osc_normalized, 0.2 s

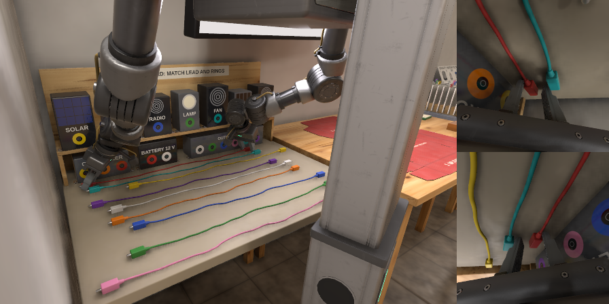R 412 -406 16, 9 -53 -85, 99 17 0, 34. L 617 157 16, 41 33 -85, -63 78 0, 33. Base. Camera -186 495 437, 57 -73 -38, -79 -62 2

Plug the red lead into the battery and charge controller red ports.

[-0.022, 0.015, 0.002, -0.002, -0.003, -0.159, 0.38, -0.039, 0.007, -0.001, -0.004, 0.009, 0.199, 0.40, 0.000, 0.000, 0.000]
